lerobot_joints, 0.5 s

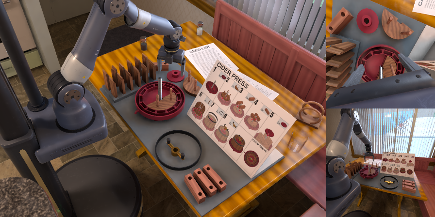R joints -6 44 80 0 56 -35, 549 55 913, 0 0 -100, 67 -74 0, 101. Torso joints 513. Base. Camera -15 -916 1862, 32 60 -73, 88 -48 0
{"j1.pos": -6.5, "j2.pos": 43.9, "j3.pos": 80.3, "j4.pos": -0.2, "j5.pos": 55.9, "j6.pos": -35.4, "grip.pos": 92, "t1.pos": 513.0, "forward.pos": 0.0, "left.pos": 0.0, "turn_left.pos": 0.0}

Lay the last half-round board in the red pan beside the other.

{"j1.pos": -4.9, "j2.pos": 57.8, "j3.pos": 57.2, "j4.pos": 0.2, "j5.pos": 64.9, "j6.pos": 3.8, "grip.pos": 92, "t1.pos": 513.1, "forward.pos": -0.2, "left.pos": 0.0, "turn_left.pos": 0.0}
